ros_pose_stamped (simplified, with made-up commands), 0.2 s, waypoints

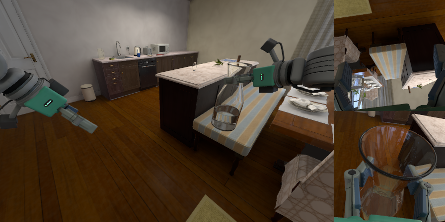R 574 -230 283, 81 47 -34, 50 -86 0, 54. L 437 253 195, 41 -34 -85, 64 77 0, 116. Base. Head 0 30. Camera 126 8 409, 87 0 -50, 0 -100 1
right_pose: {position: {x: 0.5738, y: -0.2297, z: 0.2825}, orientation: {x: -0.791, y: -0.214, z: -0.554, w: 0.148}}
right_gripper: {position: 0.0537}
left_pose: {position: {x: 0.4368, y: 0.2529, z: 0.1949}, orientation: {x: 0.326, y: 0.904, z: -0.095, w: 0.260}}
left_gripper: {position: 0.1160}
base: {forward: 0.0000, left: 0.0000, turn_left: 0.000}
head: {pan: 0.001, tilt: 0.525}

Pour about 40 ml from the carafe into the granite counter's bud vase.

right_pose: {position: {x: 0.5738, y: -0.2297, z: 0.2845}, orientation: {x: -0.791, y: -0.209, z: -0.556, w: 0.146}}
right_gripper: {position: 0.0439}
left_pose: {position: {x: 0.4364, y: 0.2530, z: 0.1956}, orientation: {x: 0.327, y: 0.904, z: -0.092, w: 0.260}}
base: {forward: 0.0018, left: -0.0034, turn_left: -0.039}
head: {pan: 0.002, tilt: 0.531}
